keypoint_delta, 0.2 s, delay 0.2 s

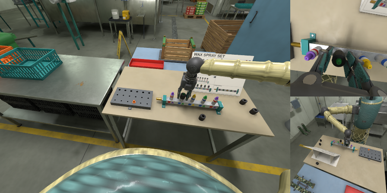R 258 547 504, -1 100 0, 96 1 -29, 43. Base. Camera 617, 0 74 67, 100 0 0

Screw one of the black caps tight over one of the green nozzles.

R501500500521499493477499507 B500500500
